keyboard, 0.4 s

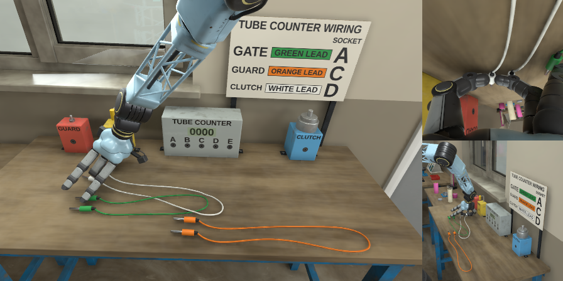R -327 533 620, -48 88 4, -29 -12 -95, 8, tips 0 -18 158, 30 123 158, 0 13 159, -30 124 158. Base. Camera 1342, 2 54 84, 100 -4 0

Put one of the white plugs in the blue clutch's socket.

> r27 x8 thumb 0 1 0 index 0 -3 2 middle 0 -2 -1 ring 0 -5 4
